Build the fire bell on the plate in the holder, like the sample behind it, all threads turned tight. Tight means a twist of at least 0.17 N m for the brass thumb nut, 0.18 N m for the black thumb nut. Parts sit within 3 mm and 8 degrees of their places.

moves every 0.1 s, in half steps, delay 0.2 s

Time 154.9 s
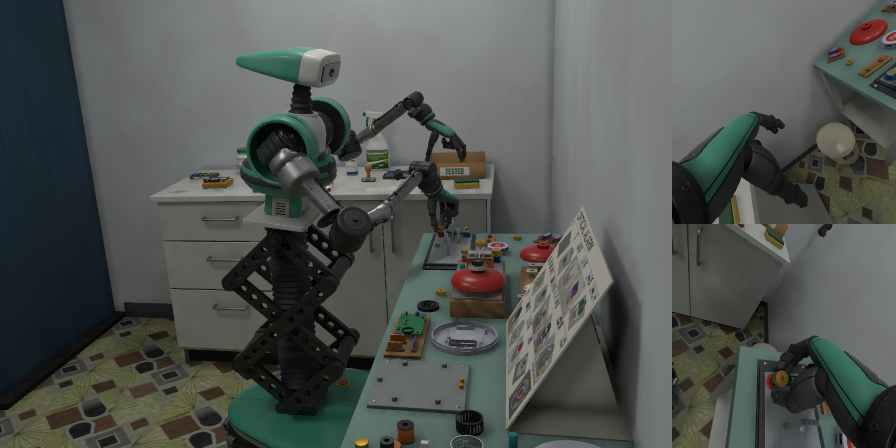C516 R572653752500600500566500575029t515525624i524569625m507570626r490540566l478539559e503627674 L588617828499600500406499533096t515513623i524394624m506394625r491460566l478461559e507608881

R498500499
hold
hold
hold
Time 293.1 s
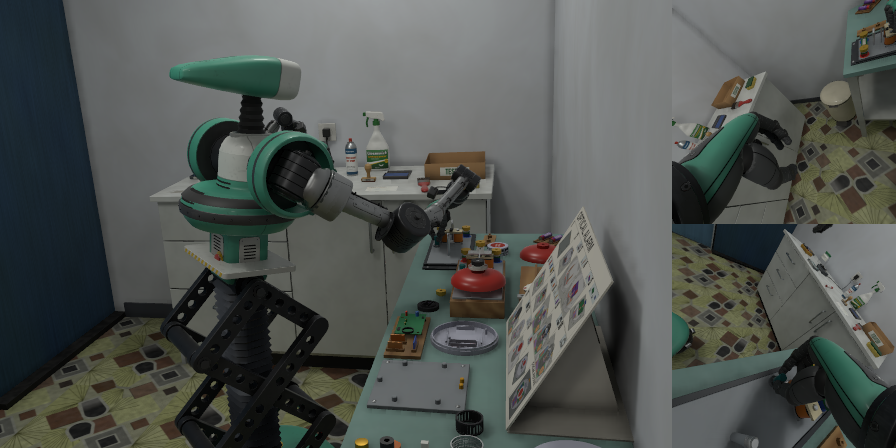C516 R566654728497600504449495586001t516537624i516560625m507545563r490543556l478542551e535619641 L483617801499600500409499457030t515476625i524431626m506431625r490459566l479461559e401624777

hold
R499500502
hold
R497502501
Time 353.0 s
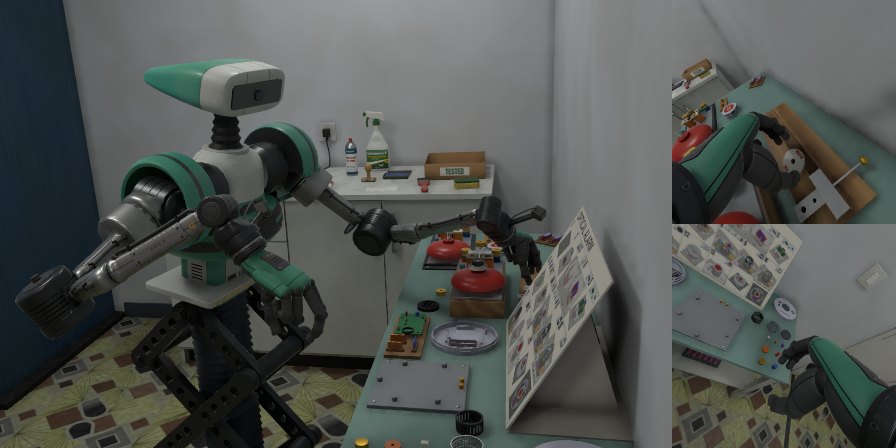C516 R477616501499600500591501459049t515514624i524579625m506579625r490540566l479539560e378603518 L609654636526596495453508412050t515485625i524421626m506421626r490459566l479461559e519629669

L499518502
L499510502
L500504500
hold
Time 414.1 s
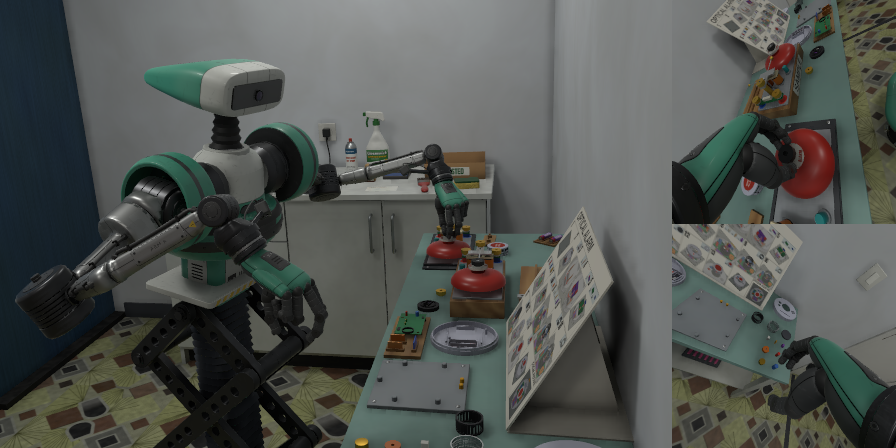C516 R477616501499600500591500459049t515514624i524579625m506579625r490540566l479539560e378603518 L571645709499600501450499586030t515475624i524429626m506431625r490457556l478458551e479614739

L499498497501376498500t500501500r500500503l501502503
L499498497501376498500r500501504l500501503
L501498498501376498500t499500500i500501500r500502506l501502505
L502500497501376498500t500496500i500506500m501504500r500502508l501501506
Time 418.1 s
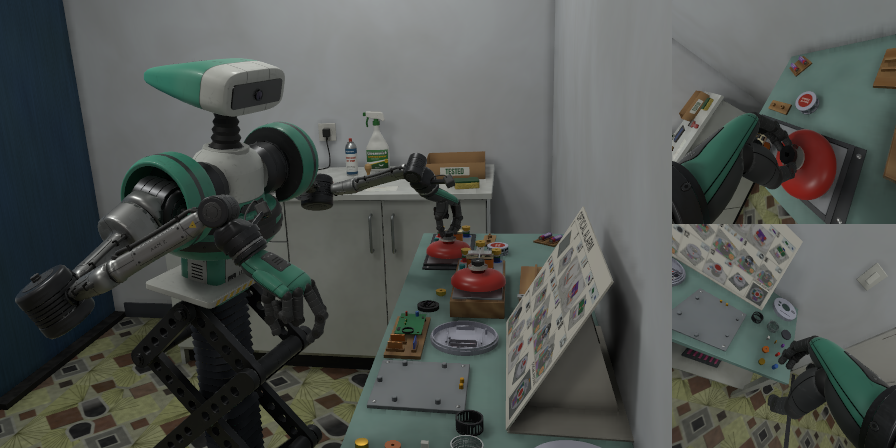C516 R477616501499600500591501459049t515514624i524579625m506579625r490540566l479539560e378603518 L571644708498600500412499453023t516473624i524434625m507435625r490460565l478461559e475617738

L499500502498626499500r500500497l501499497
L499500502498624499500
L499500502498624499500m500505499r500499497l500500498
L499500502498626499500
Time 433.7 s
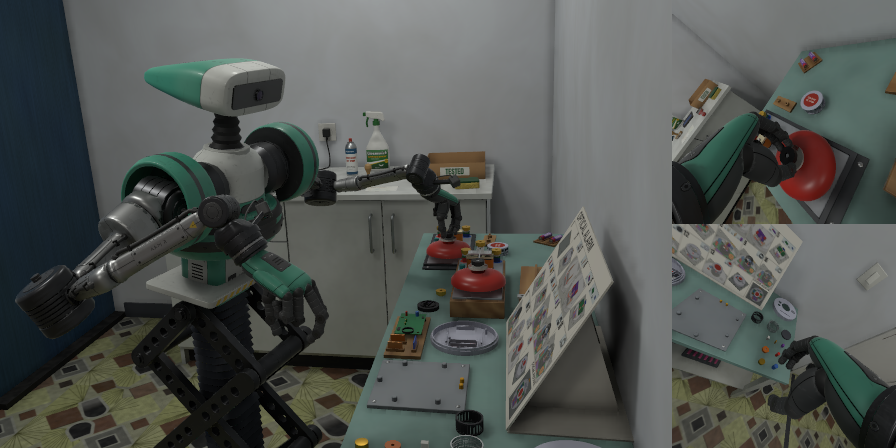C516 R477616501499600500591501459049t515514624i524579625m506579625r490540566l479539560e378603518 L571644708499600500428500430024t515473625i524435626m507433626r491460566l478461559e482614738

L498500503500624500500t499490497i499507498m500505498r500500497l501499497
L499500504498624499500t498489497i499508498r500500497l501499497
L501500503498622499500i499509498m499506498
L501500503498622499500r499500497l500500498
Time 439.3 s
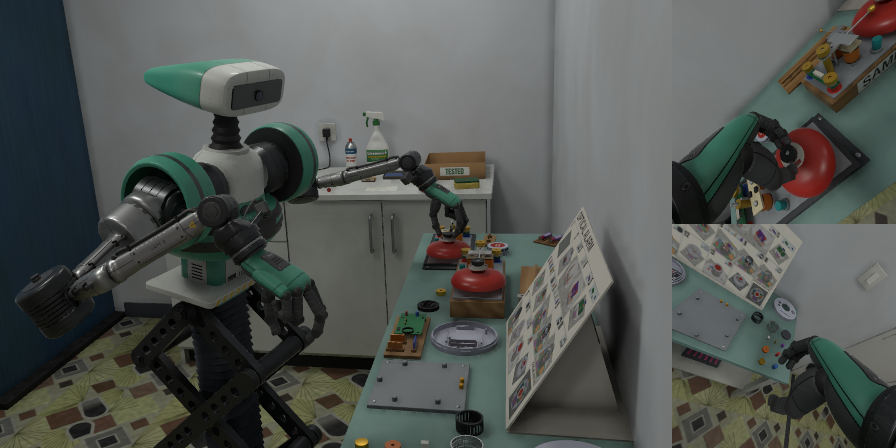C516 R477616501499600500591500459049t515514624i524579625m506579625r490540566l479539560e378603518 L570645709499600501402499519031t516476624i524430625m507429625r490458560l478460555e469615740

L503500499502374501500
L502500501502398501500m500505500
L501498503502444501500t500497500i500504500m500501500
L499500502502506501500t501501500i500504500
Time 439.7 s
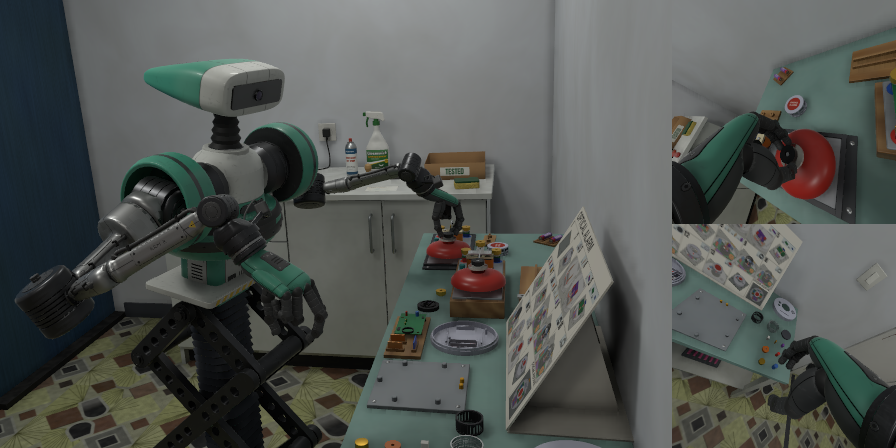C516 R477616501499600500591500459049t515514624i524579625m506579625r490540566l479539560e378603518 L571645708500600499421499438025t515473624i524433625m507433626r490460566l479461560e482614738

L497502501501568503500t501497499i499501500m500502499r500500499l500500499e447508511
L497502501501608503500t502491498i499502499m500505498r500500497l500500498
L496500502502624501500t501487497i499504499m499507498l501500497
L499500502501624498500i499506498r500500497
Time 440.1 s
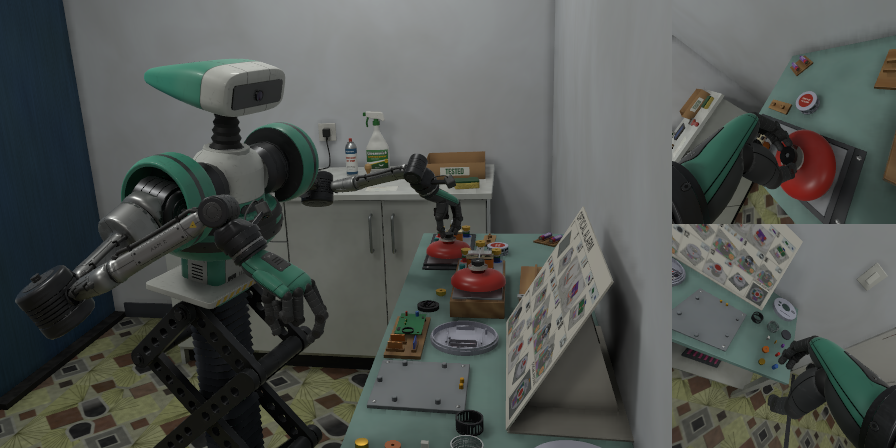C516 R477616501499600500591501459049t515514624i524579625m506579625r490540566l479539560e378603518 L571645708499600500418499443025t515474624i524435625m507433625r490460566l479461560e480614739

L501500503498622499500t499490497i499507498r500500497l501499497
L501500503498622499500t498490497m500507498r500500497
L501500503498624499500r500500497l500500498
L502500501498624499500r500500497l500500498
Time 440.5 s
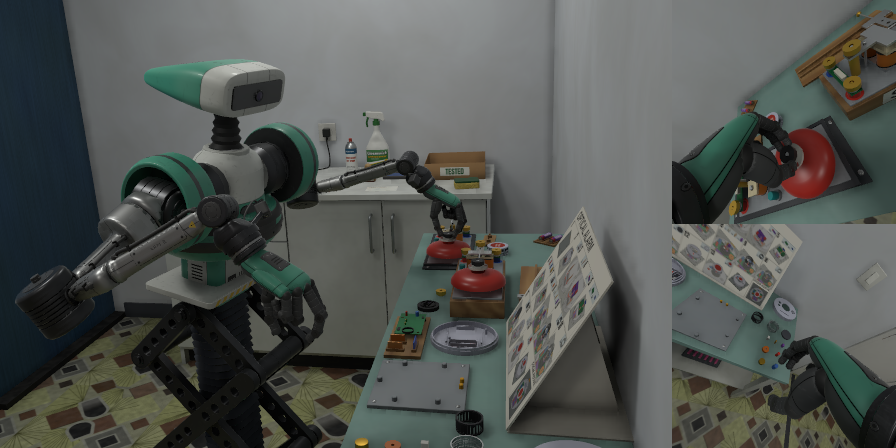C516 R477616501499600500591500459049t515514624i524579625m506579625r490540566l479539560e378603517 L571645708498600501406498534022t517471624i524434625m506434625r490460562l479461556e471614741

L502500501497626501500
L502500501499626502500t498490498r500499497l500499498e598434498
L500500500499626502500
L500498500500604500500t499494499i500503500m500503499r500500499
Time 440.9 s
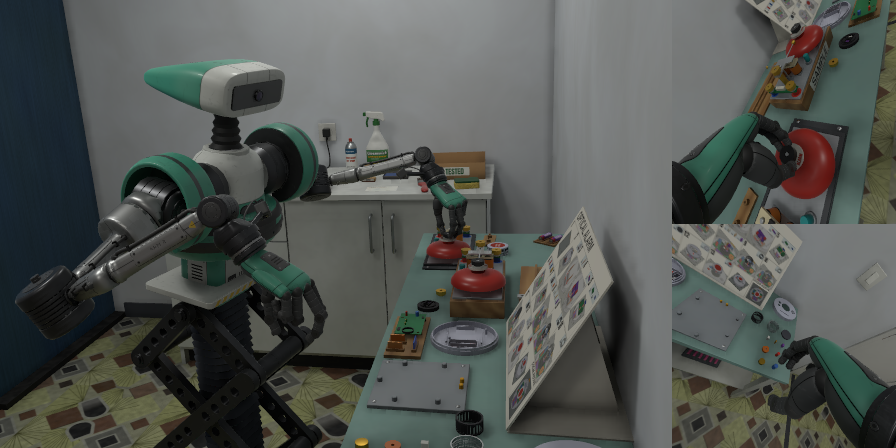C516 R477616501499600500591500459049t515514624i524579625m506579625r490540566l479539560e378603517 L571645709500600501465499594022t516471624i524435625m506434625r491460559l479460554e487605741

L501498503500560500500t500499499i500499500m500499500r500501501l500501501
L501498503499502502500t501500499i500498500
L499500502499438502500t500501500i500498500m500498500r500500501e450550510
L497500501500394500500t500502500i500498500m500498500
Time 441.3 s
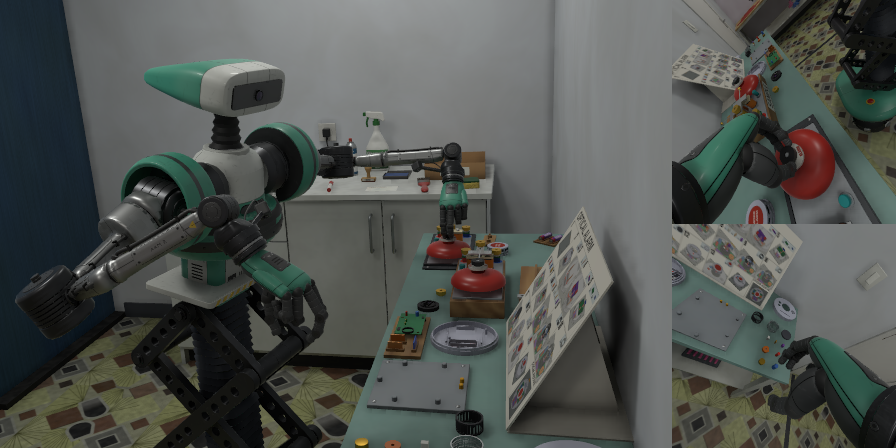C516 R477616501499600500591501459049t515514624i524579625m506579625r490540566l479539560e378603518 L571645709500600501521499598023t516472624i524434625m506434625r491460558l479460553e498595739

L498498503500376500500t500502500i500497500m500497500
L499498502501376498500e402552507
L498498499501376498500t500502500m500498500r500500502l500500502
L499498497501378498500
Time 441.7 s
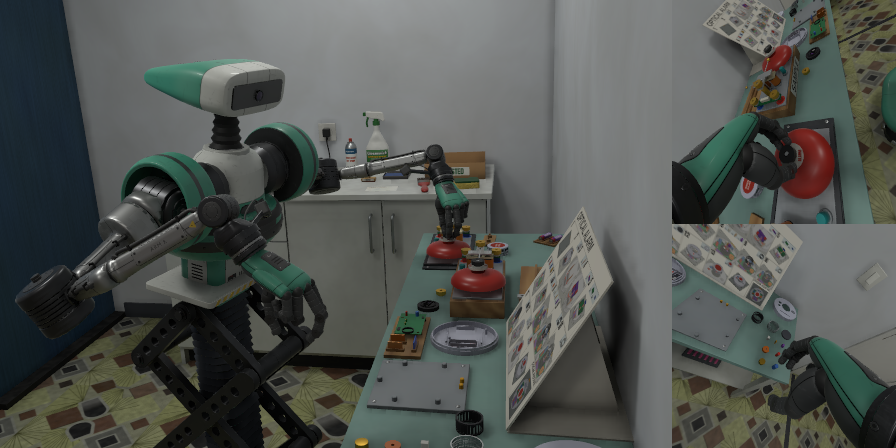C516 R477616501499600500591500459049t515514624i524579625m506579625r490540566l479539560e378603518 L571645709499600501453499588029t516475624i524431625m506431625r491460559l479461554e479610741

L499498497498380499500
L501500498498380499500r500500502l500500502
L501502498500378500500t500501501i500499500
L501500498500376500500t499497501i500504500m500505500r499500505l501500504
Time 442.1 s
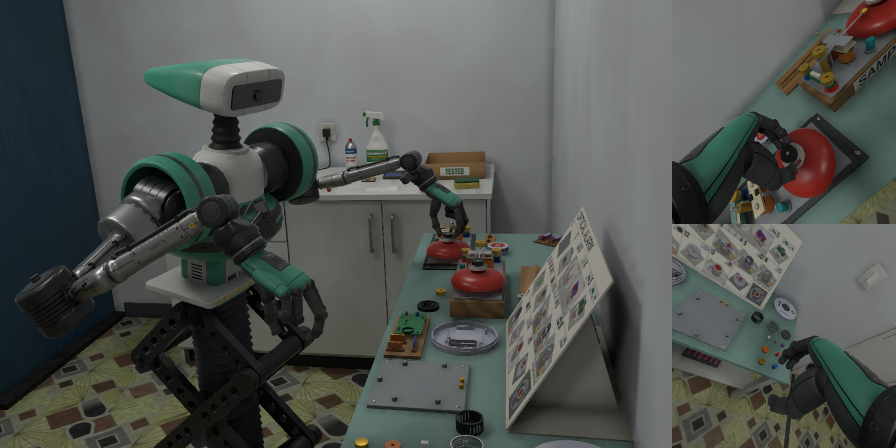C516 R477616501499600500591501459049t515514624i524579625m506579625r490540566l479539560e378603518 L570645709499600500403499523032t516476624i524430625m506429625r491460561l478461555e469613741

L501500498500376500500
L501500498502392501500t500495500i500505500m500505500e587474493
L502498501503434502500t500494500i500505500m500505500r500500501
L499500502503490502500i500502500m500501499
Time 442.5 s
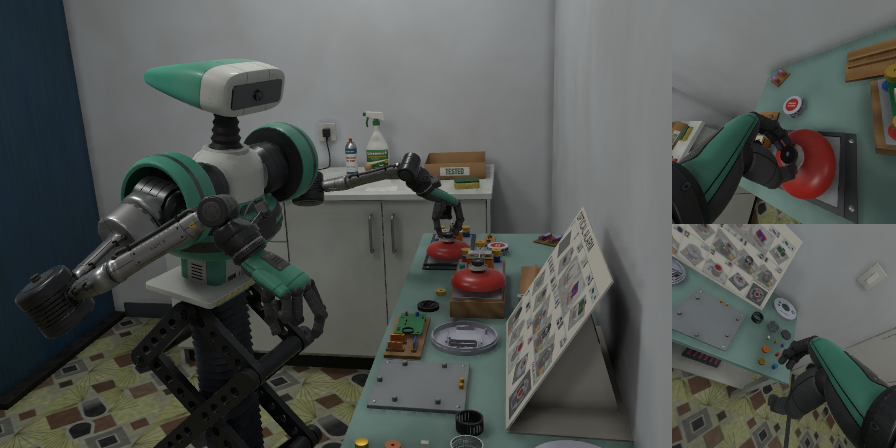C516 R477616501499600500591500459049t515514624i524579625m506579625r490540566l479539560e378603518 L571645708499600499413499450027t515474625i524432625m506433626r490460565l479461559e477613740

L497502501502556501500t501495498m500503498
L496502502499602502500t502489497i499502499m500505498r500500497l500500498e420520509
L498500503500622500500t501487496i499505498m500507498
L499500504500624500500t499488497i499506498r500500497l501500497
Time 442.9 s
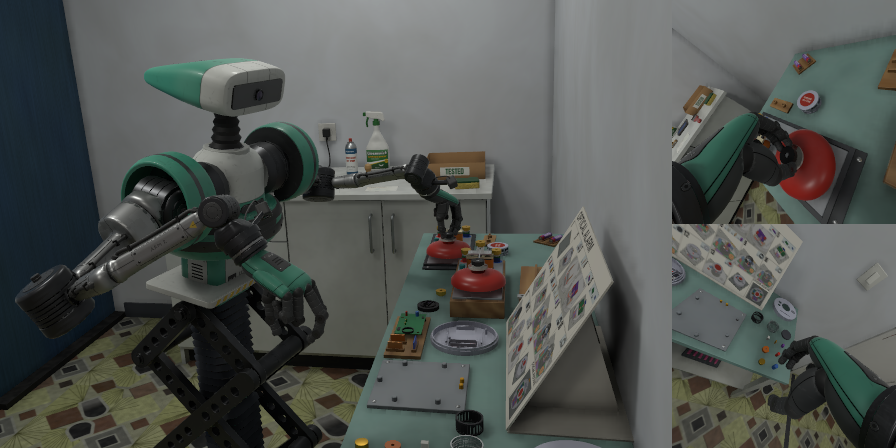C516 R477616501499600500591501459049t515514624i524579625m506579625r490540566l479539560e378603518 L571645708499600500415499448023t516472625i524434626m506434625r490460566l479461560e476613740

L501500503501624498500t497489497i499507498m500508497r500500497l501499497
L501500503498622499500
L501500503498620499500r500500497l500500498
L501500503498620499500r500500497l500500498
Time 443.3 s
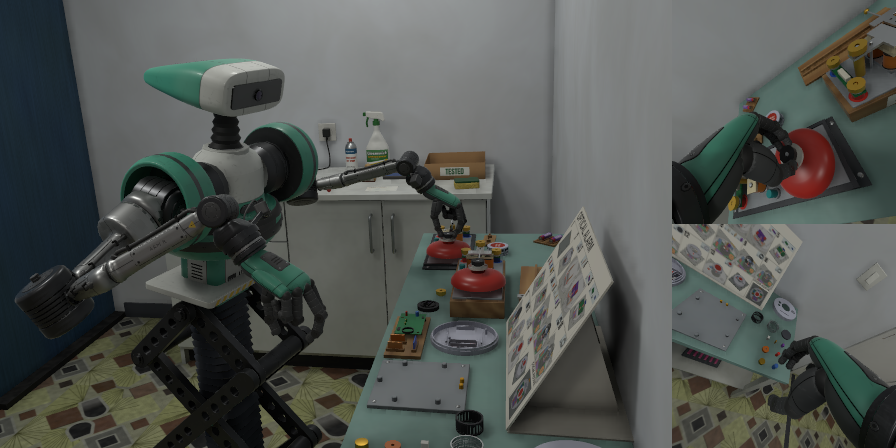C516 R477616501499600500591501459049t515514624i524579625m506579625r490540566l479539560e378603518 L571645708498600501402498520021t517470624i524434625m506434625r490460562l479461556e470613741

L502500501498622499500
L502500501497624501500r500499497l500499498
L502500501499626502500
L502498501500616500500e600408487
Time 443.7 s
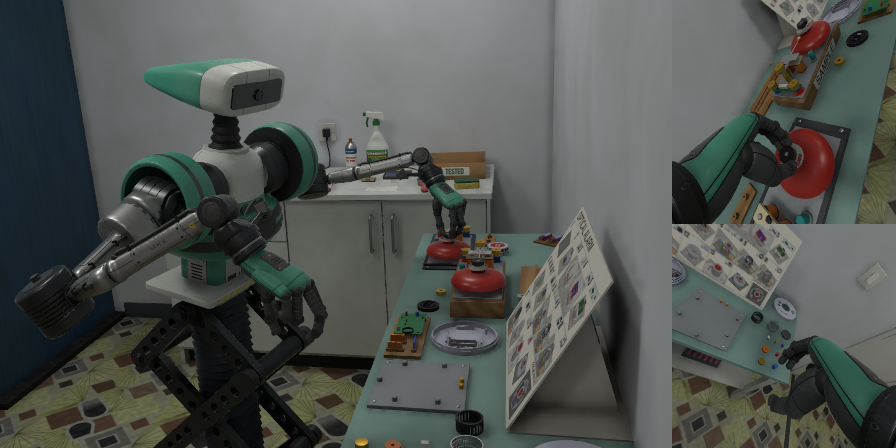C516 R477616501499600500591500459049t515514624i524579625m506579625r490540566l479539560e378603518 L571645709500600501458499591021t516471624i524435625m506434625r490460559l479460554e485605741

L502498501500572500500t498488497i499505499m500507498r500499499l500499498
L502498501
hold
Lr499498499
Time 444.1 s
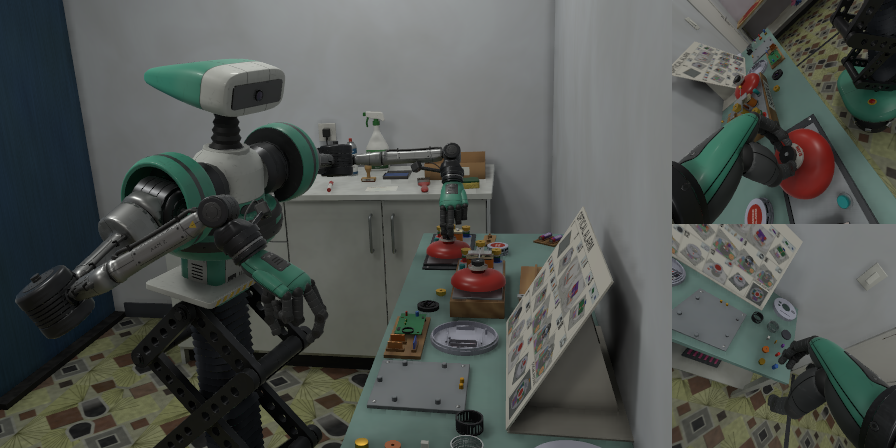C516 R477616501499600500591501459049t515514624i524579625m506579625r490540566l479539560e378603518 L571645709500600501521499598021t516471624i524435625m506434625r490459557l478459552e498593740

L500498500500502500500t498492498i499504499m500505498r500499500
Lt499498500i500501500m500502500
L500500500500496500500t500501500i500499500m500499500r500501500
L500500500500460500500t500501500i500499500r500501500
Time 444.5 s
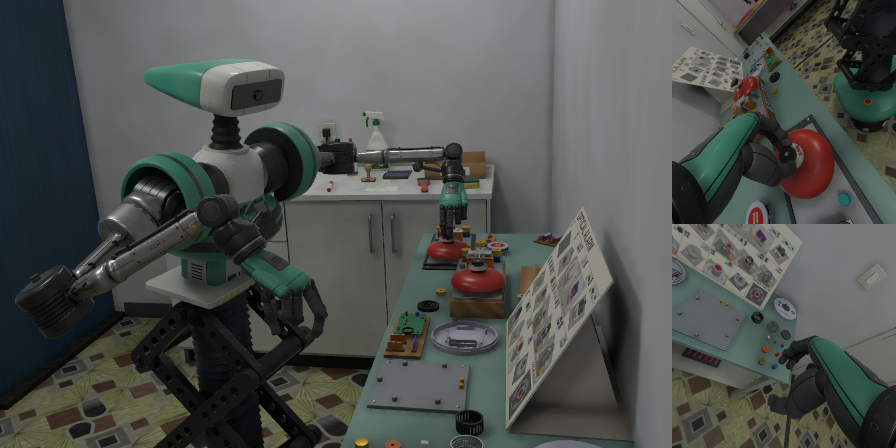C516 R477616501499600500591500459049t515514624i524579625m506579625r490540566l479539560e378603518 L571645709500600501522499597022t516471624i524435625m506434626r490457556l478458551e498593740

L500500500500422500500t500502500i500498500m500498500
L499500502500400500500t500502500i500497500m500497500
L499498502500396500500t499496499i500502500m500502499r500501510l501503509e412558509
L498498499498398499500t500491498i499505499m500506498r500501508l501502508
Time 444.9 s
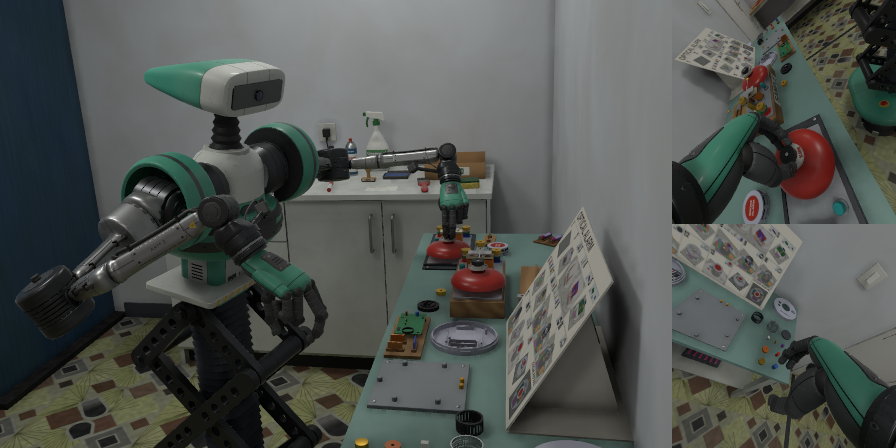C516 R477616501499600500591501459049t515514624i524579625m506579625r490540566l479539560e378603518 L571645709499600501496499600026t516473625i524433626m506432626r490458556l478458551e492600741

L498498499498406499500t500486497i499508499m500508498r500500503l501501503
L500498500498438499500t501486496i499507498m500507498r500500497l501500497
L500498500500482500500t502487497l501500497
L501500498500538500500t502489497i499505498m500506498r500500497l500500498
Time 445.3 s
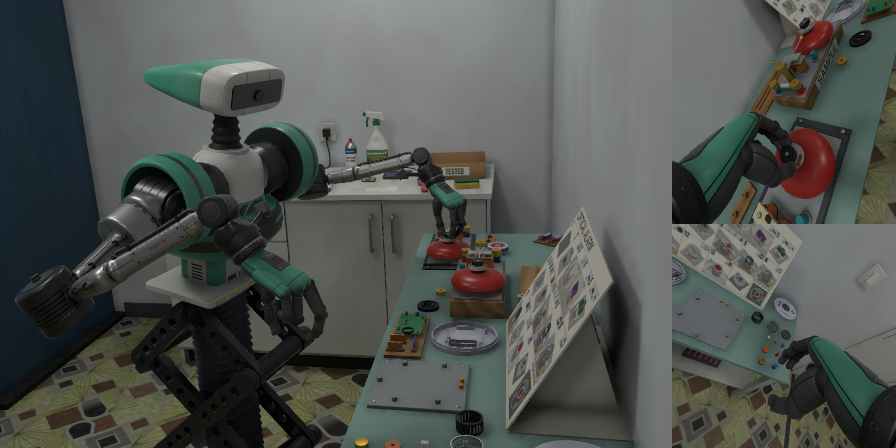C516 R477616501499600500591501459049t515514624i524579625m506579625r490540566l479539560e378603518 L571645709500600500428500569022t515471624i524434626m506433625r490459563l479461557e474611742

L503500499502580501500t502492498i499504499m500505498r499500497l500500498
L500500500500600500500t501491498e575456499
L500500500500602500500t500490497i499505499r500499498l500499498
L500500500499602502500t500488497i499506499r500499498
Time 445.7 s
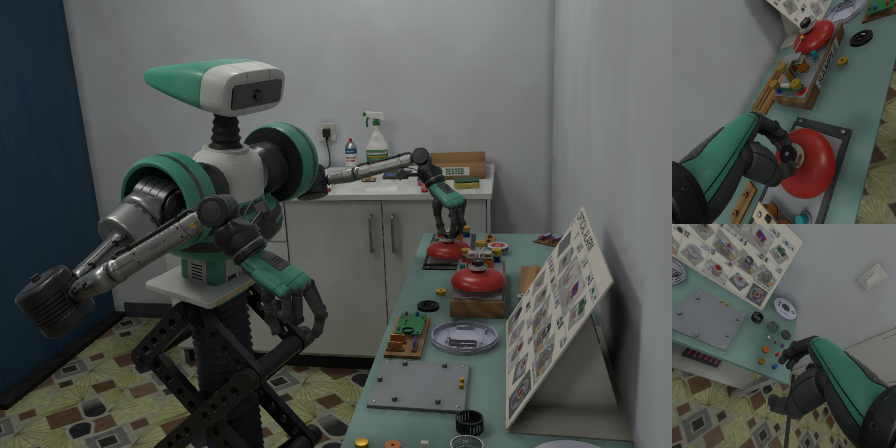C516 R477616501499600500591500459049t515514624i524579625m506579625r490540566l479539560e378603518 L571645709499600501453499588023t516471624i524433625m506434625r490460559l479461553e483606742

L500498500500594500500m500505499
L500498500500560500500t499489497i500505499m500504499r500499499l500499499
Lt499491498i500504499
Lt498491498m500503499r500499499l500499499
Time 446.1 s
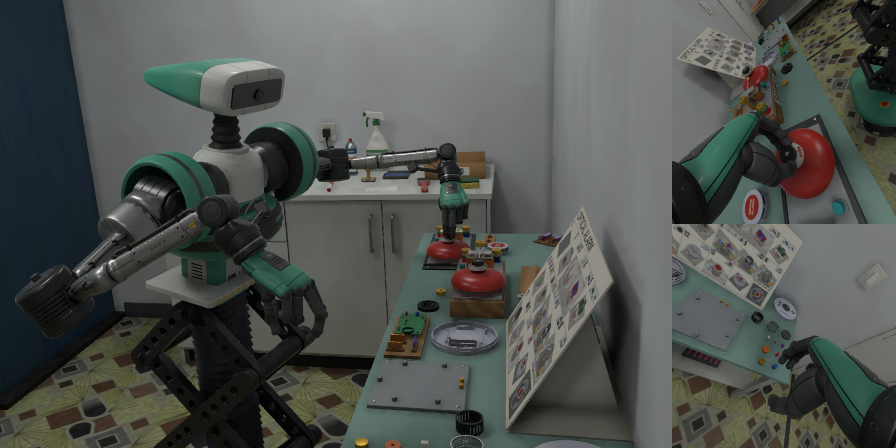C516 R477616501499600500591501459049t515514624i524579625m506579625r490540566l479539560e378603518 L571645709500600501518499598022t517471624i523433626m506434625r490459557l479460552e498594739

Lt498490497i499505498m500504498r499499499
Lt499492498i499504499m500503499
L498500499500502500500t500498500i500501500m500501500r500500501
L498498499500504500500t500501500i500499500m500499500r501501501
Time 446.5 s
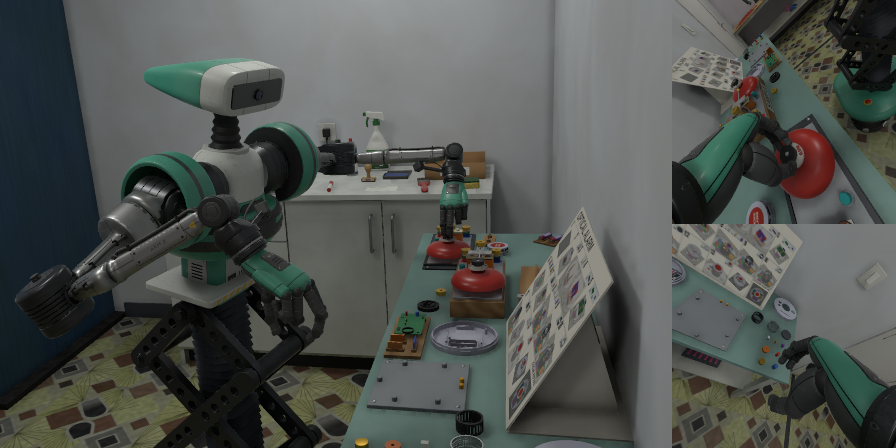C516 R477616501499600500591501459049t515514624i524579625m506579625r490540566l479539560e378603518 L571645709500600501522500598022t517471624i523434625m506434625r490458556l478459551e498593739

L498498499500502500500t500501500i500498500m500499500
L500500500500486500500t500502500i500498500m500498500
L500502500500444500500t500502500i500497500m500497500e452552511
L498500499500400500500t500504500i500497500m500496500e414574517
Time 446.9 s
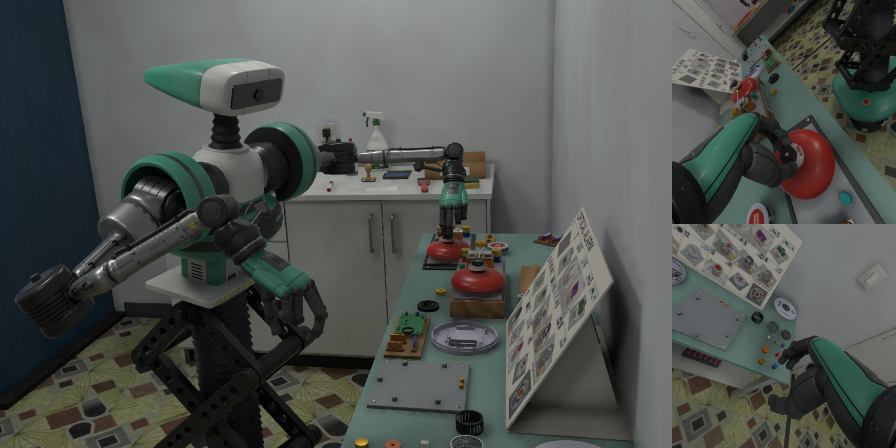C516 R477616501499600500591501459049t515514624i524579625m506579625r490540566l479539560e378603518 L571645709500600501522499597026t517473625i524432625m506433625r491458557l478459551e499593739

L496500502500378500500
L498496503501374498500t498495500i500504500m500504500r499501509l501502509
L500498500501376498500i500505500
L499498497499386497500t499493500i500505500m500505500
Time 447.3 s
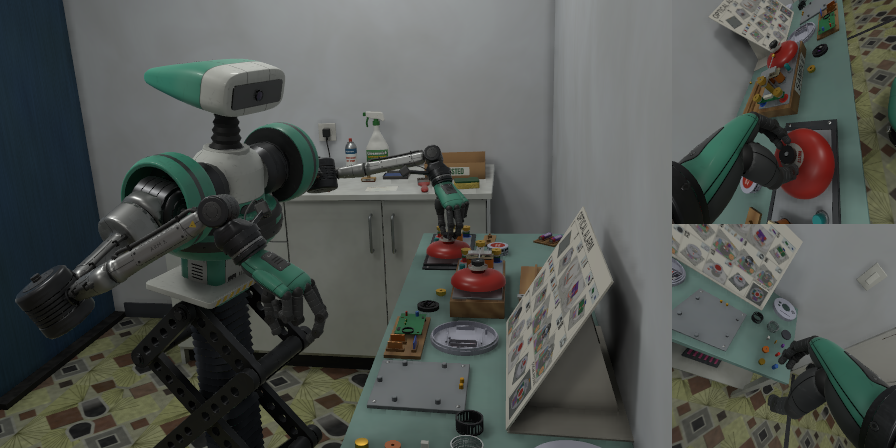C516 R477616501499600500591500459049t515514624i524579625m506579625r490540566l479539560e378603518 L571645709499600501447499585031t516476625i524430625m506430625r491459559l479459553e480608742

L501498498498428499500t500494500i500500499m500500499e463524495
L500498500498472499500t501494498i499504499m500503499
L500500500500494500500t503484495i499509498m500507497r500500498l500500498
L500500500500502500500t503479492i499511497m500510496r500500497
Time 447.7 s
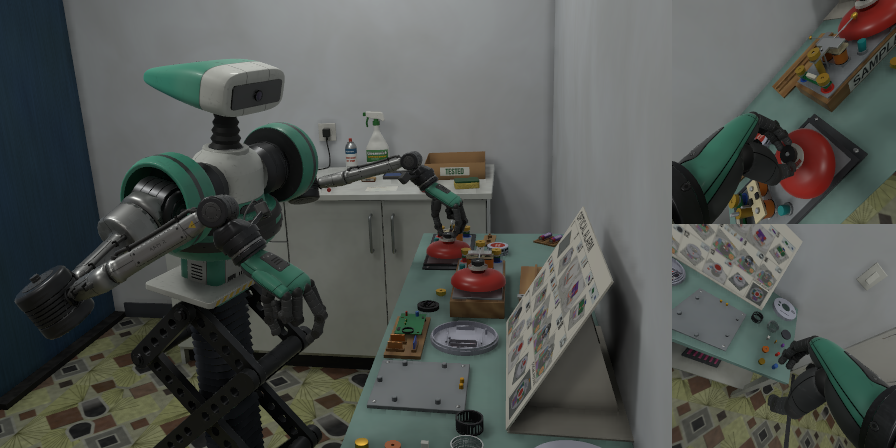C516 R477616501499600500591501459049t515514624i524579625m506579625r490540566l479539560e378603517 L571645709500600500411500545024t514471625i524432625m506433625r490459566l479461560e471613741

L500500500500528500500t503481494i499510497m500508497l501500497
L502500501500556500500t503481494i498511497m500508498r500500497
L503500499500574500500r500500497l501499498
L503500499502576501500l500500498
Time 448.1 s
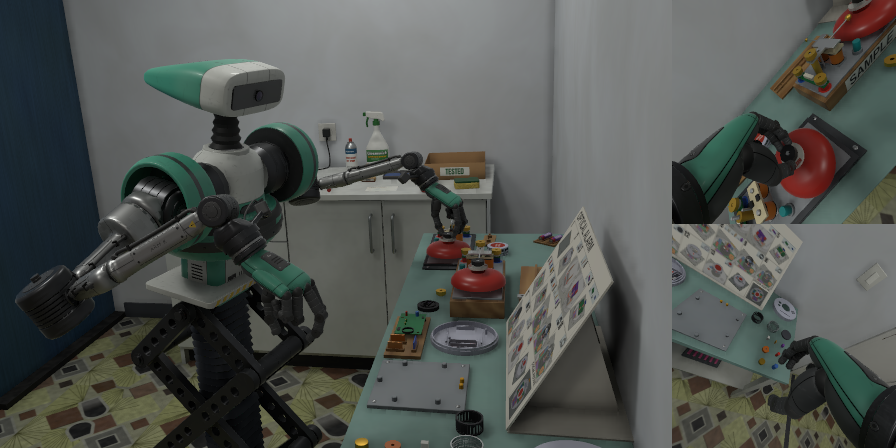C516 R477616501499600500591500459049t515514624i524579625m506579625r490540566l479539560e378603518 L571645709500600500420500560021t516470624i524433625m506435624r490460563l479461557e473612741

L503500499502576501500t500481494m500506498r500500497l500500498
L503500499500576500500t498479493i499512497l500500498
L501500498500578500500t498477491i499514496m500507497r500499497l500499498
L501500498500578500500t497474490i499515496m500508497l500499498
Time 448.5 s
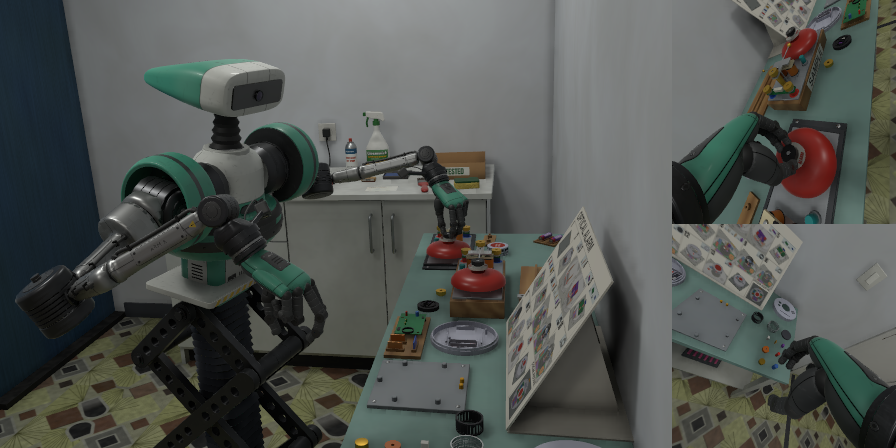C516 R477616501499600500591500459049t515514624i524579625m506579625r490540566l479539560e378603518 L572645709500600500462499592021t519470625i523433625m506437625r490460559l479460554e484607741

L502500497500576500500t497473489i498516495m500508496r500499498l500499498
L502500497500572500500t495474490r500499498
L501498498500548500500t493474490l500499499
hold
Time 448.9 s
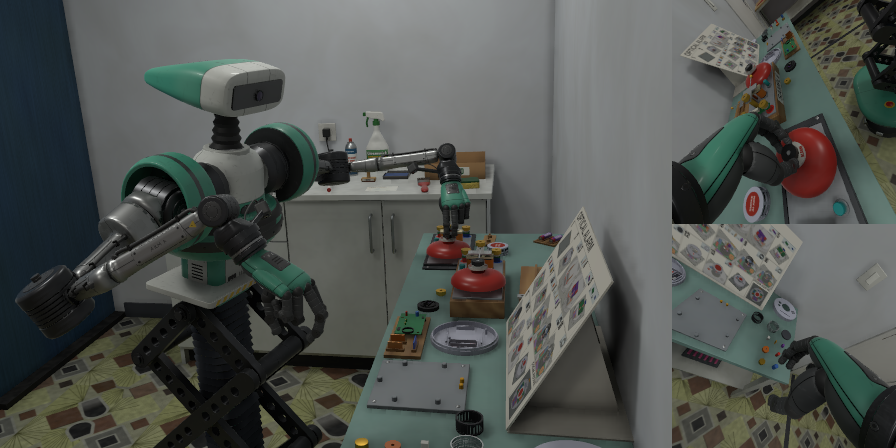C516 R477616501499600500591501459049t515514624i524579625m506579625r490540566l479539560e378603518 L572645709500600500507500600019t522469624i524433625m505438624r490459557l478459552e494600740

Lt490475490r500499499
L498498499
Lt495482494i499513497m501505498
L496498499500504500500t497493498i500504499m500502499
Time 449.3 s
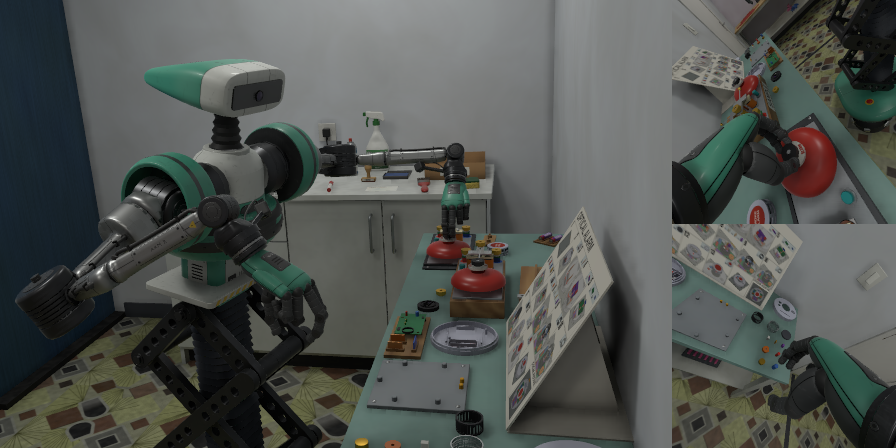C516 R477616501499600500591501459049t515514624i524579625m506579625r490540566l479539560e378603518 L572645709500600500521500598019t523469624i524432625m505438624r490457556l478458551e499594739

L491498499500506500500t500501500i500499500m500499500r500501500
L490498501500504500500t499501500i499499500m500498500
L493498500502492501500t499502500i499498500m500497500
L491500499502450501500t499502500i500497500m501496500e455544511
L491500499500404500500t498506500i500495500m501493501r500500502l500501501e415574516
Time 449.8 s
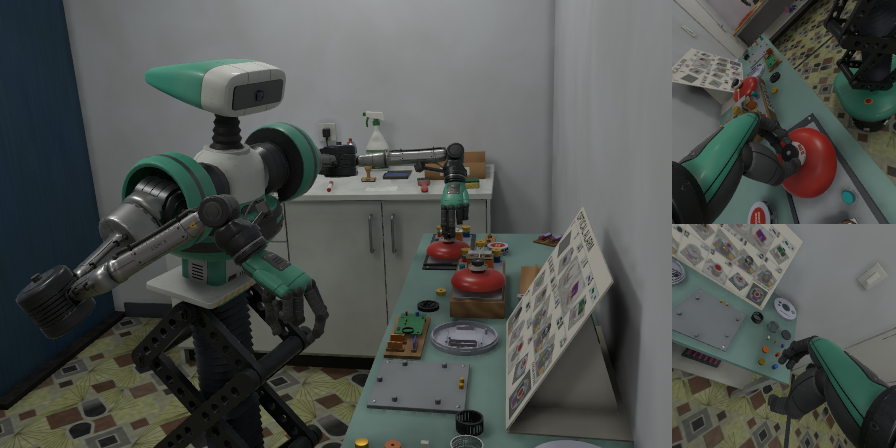C516 R477616501499600500591501459049t515514624i524579625m506579625r490540566l479539560e378603518 L572645709500600500523500597021t524471624i524431626m505438624r490458556l478458551e499595739

L493500503500378500500t495505500i500498500m501494501r500501504l500500503
L498498503500372500500t492498500i500504500m501498501r500501510l501503508
L502498501500374500500t493495500i500506500m501499501l501502507
L500498500499382497500i500506500
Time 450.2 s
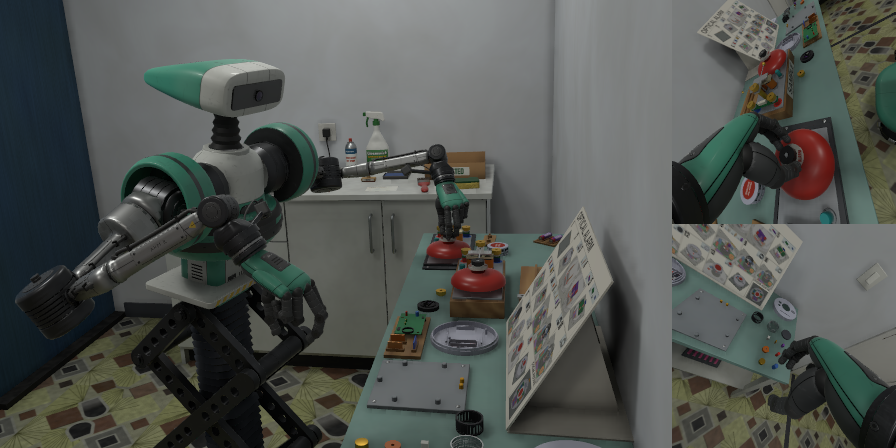C516 R477616501499600500591501459049t515514624i524579625m506579625r490540566l479539560e378603517 L571645709499600501469499595032t521476624i524427626m505431625r490459558l478459552e485606741

L501498498499424497500t499495500i500506500m500499500
Lt500496500i500501500
L502500501500494500500t502492498i499505498m500505498r500500499
L502500501500500500500t503482494i498509497m500510497r500500497l500500498
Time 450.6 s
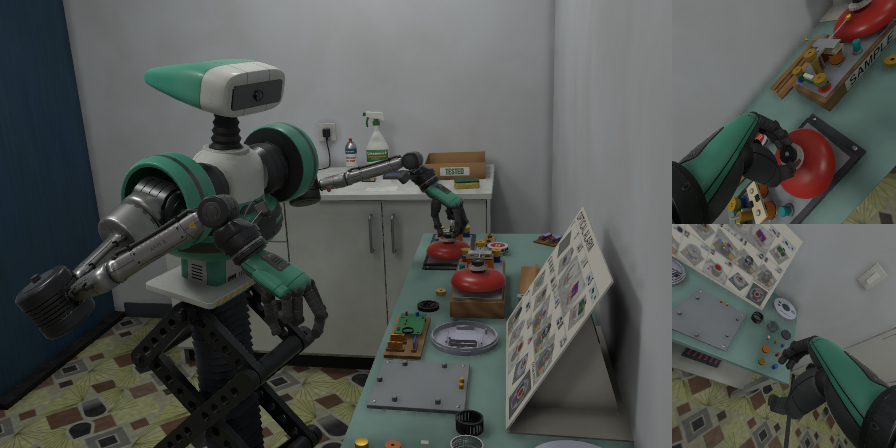C516 R477616501499600500591501459049t515514624i524579625m506579625r490540566l479539560e378603517 L571645708499600500411499546025t514472625i524433626m506430626r490460566l479461559e471614741

L500500500500524500500t504473489i498514495m499514495l501500497
L502500501500554500500t503475490m499510496r500500497
L502500501500572500500t502477492i498514496m500509497r500500497l501499497
L503498499500576500500i498516495e548474503
